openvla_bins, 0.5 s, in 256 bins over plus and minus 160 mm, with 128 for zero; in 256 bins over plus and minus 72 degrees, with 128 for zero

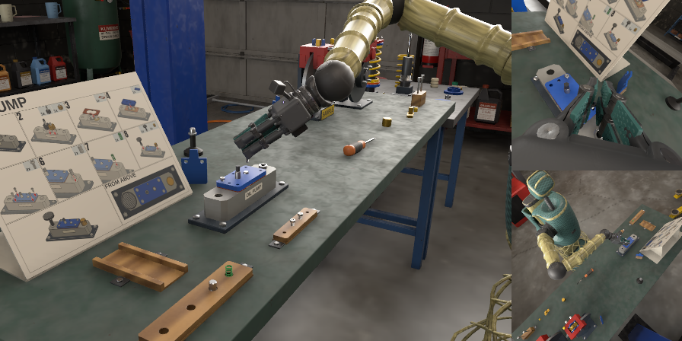R -20 -57 1079, -81 58 11, -13 -35 93, 10. Camera 453, 0 -93 -36

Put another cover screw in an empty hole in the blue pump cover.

126 131 132 128 128 128 0
